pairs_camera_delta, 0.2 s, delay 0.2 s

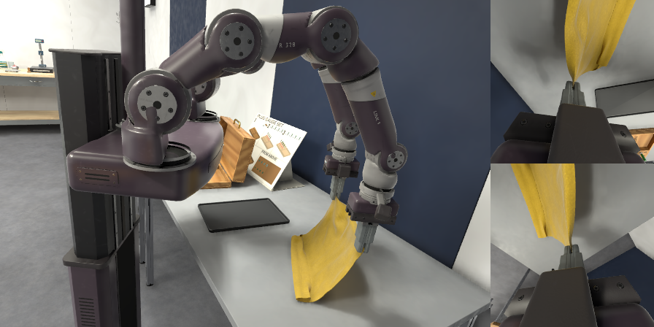R 271 190 714, -9 94 34, 99 10 0, 3. L 283 100 967, -9 94 34, -100 -10 2, 3. Base. Camera 562, 9 -94 -34

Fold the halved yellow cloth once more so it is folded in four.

R: position x=+21 y=-90 z=-42 rotation rx=-0.1 ry=-0.1 rz=+0.5 grip=+3 | L: position x=+22 y=-88 z=-46 rotation rx=+0.0 ry=-0.1 rz=+0.4 grip=+3 | base forward=+0 left=+0 turn_left=+0.0
